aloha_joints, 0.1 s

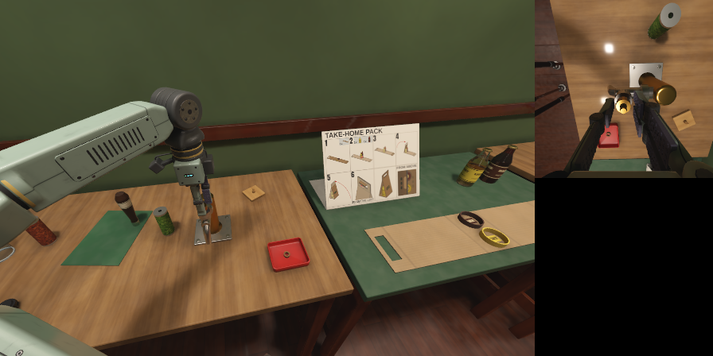R joints -68 113 75 108 63 96 -132, 655 61 993, 0 0 -100, 100 -6 0, 30. Torso joints 619. Base. Camera 241 -19 1363, 78 -18 -60, -22 -98 0
[-1.185, 1.972, 1.308, 1.893, 1.106, 1.675, -2.297, 0.25, 0.619, 0.000, 0.000, 0.000]

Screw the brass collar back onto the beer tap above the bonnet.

[-1.191, 1.997, 1.321, 1.891, 1.088, 1.654, -2.754, 0.25, 0.617, 0.000, 0.000, 0.000]
